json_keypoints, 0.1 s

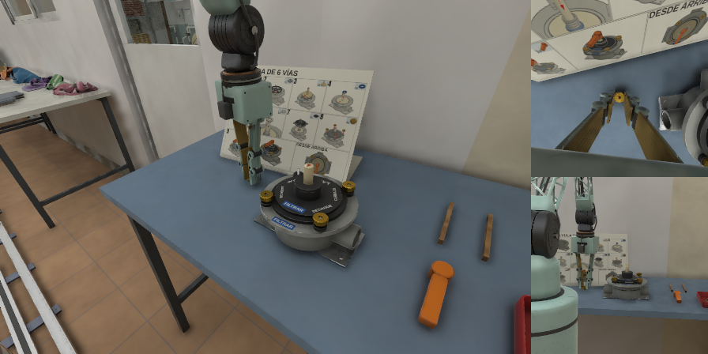R 705 -73 37, 0 0 -100, -25 -97 0, 22. Base. Camera 276 -490 406, 64 55 -54, 62 -78 -6
{"arm": {"points": [705.4, -72.9, 156.7, 710.7, -52.8, 36.7, 700.1, -93.4, 36.8]}, "base": [0.0, 0.0, 0.000]}

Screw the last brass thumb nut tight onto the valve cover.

{"arm": {"points": [705.1, -78.4, 169.8, 704.8, -62.6, 49.7, 705.6, -94.7, 49.8]}, "base": [0.0, 0.1, 0.000]}
